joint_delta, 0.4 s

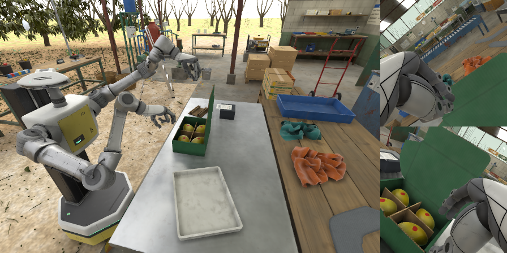R joints 72 24 -34 115 38 -97 57, 647 46 194, 25 24 -94, 89 33 32, 56, tips 13 15 134, 25 87 135, 7 87 135, -11 43 71. L joints 106 60 -63 87 68 -79 52, 764 225 388, 34 0 -94, -94 -1 -34, 0, tips 18 -44 134, 26 -55 135, 7 -54 135, -11 -45 65. Torso joints 481. Base. Camera 956 -680 679, -20 81 -55, 97 23 -1

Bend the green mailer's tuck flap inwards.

R456538552414423633486501t500500500i500500500m500499500r499500500 L500466495420495525455500t500497499i499502499m500501499r500500500 B500500500
